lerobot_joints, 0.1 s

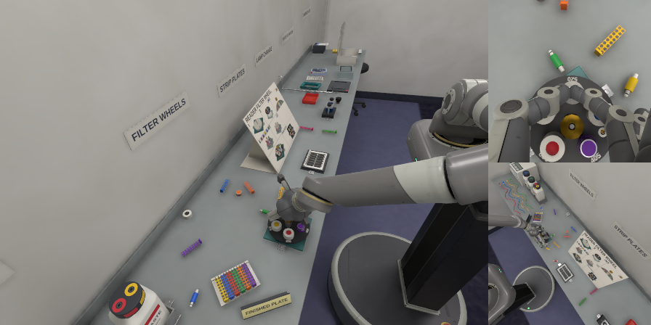R joints -88 71 -59 113 41 31 135, 541 203 61, 41 -39 -82, -69 -72 0, 0, tips 0 -11 172, 30 116 164, 0 8 176, -30 110 169. Torso joints 842. Camera 431 757 744, 30 -72 -62, -95 -31 -9
{"j1.pos": -87.8, "j2.pos": 71.5, "j3.pos": -58.7, "j4.pos": 112.8, "j5.pos": 41.3, "j6.pos": 31.4, "j7.pos": 134.9, "grip.pos": 0, "thumb_x.pos": 0.0, "thumb_y.pos": -10.8, "thumb_z.pos": 172.0, "index_x.pos": 30.3, "index_y.pos": 116.4, "index_z.pos": 164.0, "middle_x.pos": 0.0, "middle_y.pos": 8.2, "middle_z.pos": 175.9, "ring_x.pos": -30.3, "ring_y.pos": 109.8, "ring_z.pos": 168.9, "t1.pos": 842.1}

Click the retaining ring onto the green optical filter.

{"j1.pos": -86.9, "j2.pos": 70.9, "j3.pos": -60.1, "j4.pos": 111.5, "j5.pos": 38.3, "j6.pos": 34.0, "j7.pos": 133.0, "grip.pos": 0, "thumb_x.pos": 0.0, "thumb_y.pos": -5.8, "thumb_z.pos": 172.0, "index_x.pos": 30.3, "index_y.pos": 108.4, "index_z.pos": 170.0, "middle_x.pos": 0.0, "middle_y.pos": -3.5, "middle_z.pos": 170.1, "ring_x.pos": -30.3, "ring_y.pos": 108.9, "ring_z.pos": 168.9, "t1.pos": 841.4}
